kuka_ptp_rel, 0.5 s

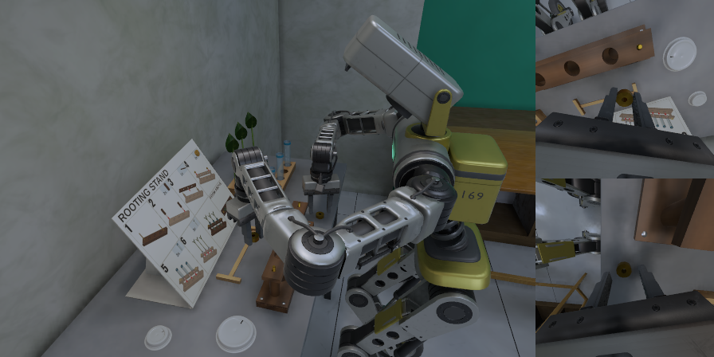R joints 69 33 -84 126 -107 96 -17, 305 -78 34, 0 0 -100, 94 33 0, 48. L joints 96 55 -86 109 -84 97 24, 420 236 156, 0 1 -100, 50 87 1, 27. Torso joints 353. Base. Camera 171 854 722, 27 -81 -52, -96 -29 -4

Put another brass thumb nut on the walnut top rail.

R: PTP_REL {A1 -1.60, A2 0.03, A3 -1.64, A4 -0.95, A5 -2.61, A6 -1.53, A7 -0.64}
L: GRIP(17.1)
